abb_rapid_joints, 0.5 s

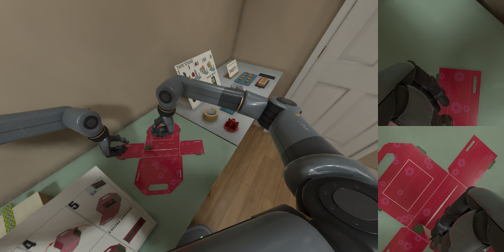R joints 66 47 -57 95 -96 82 -20, 529 20 146, 18 77 -61, -13 -60 -79, 0, tips 16 40 123, 24 52 124, 6 54 125, -14 43 56. L joints 91 74 -106 100 -75 57 -23, 541 170 81, 35 -61 -71, 36 -61 70, 12, tips 17 -32 123, 25 -61 124, 6 -61 124, -13 -40 67. Torso joints 628. Base. Head -16 46. Camera 128 -22 564, 67 -19 -72, -28 -96 0
T_ROB_R: MoveAbsJ [65.6,47.3,-56.9,94.9,-95.8,81.9,-20.5], vmax, fine, tool0;
T_ROB_R: g_MoveTo 0.0;
T_ROB_R: Set_thumb [16.4,39.5,123.5];
T_ROB_R: Set_index [23.9,52.1,124.4];
T_ROB_R: Set_middle [5.6,53.6,124.6];
T_ROB_R: Set_ring [-13.6,43.2,56.2];
T_ROB_L: MoveAbsJ [91.0,74.1,-105.6,100.2,-74.9,56.9,-22.8], vmax, fine, tool0;
T_ROB_L: g_MoveTo 12.2;
T_ROB_L: Set_thumb [17.0,-32.4,123.2];
T_ROB_L: Set_index [24.8,-61.2,124.5];
T_ROB_L: Set_middle [5.6,-60.9,124.2];
T_ROB_L: Set_ring [-13.1,-40.0,66.9];
Set_torso [628.3];
Set_base [0.0,0.0,0.0];
Set_head [-16.1,46.0];

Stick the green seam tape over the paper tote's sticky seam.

T_ROB_R: MoveAbsJ [58.2,50.9,-53.7,98.5,-94.4,72.5,-24.5], vmax, fine, tool0;
T_ROB_R: Set_thumb [16.8,46.6,121.4];
T_ROB_R: Set_index [24.0,47.7,122.7];
T_ROB_R: Set_middle [5.6,52.0,124.0];
T_ROB_R: Set_ring [-13.5,43.3,56.2];
T_ROB_L: g_MoveTo 12.5;
T_ROB_L: Set_thumb [17.1,-32.1,123.2];
T_ROB_L: Set_index [24.7,-61.6,124.8];
T_ROB_L: Set_middle [5.6,-61.1,124.3];
T_ROB_L: Set_ring [-13.1,-40.0,67.2];
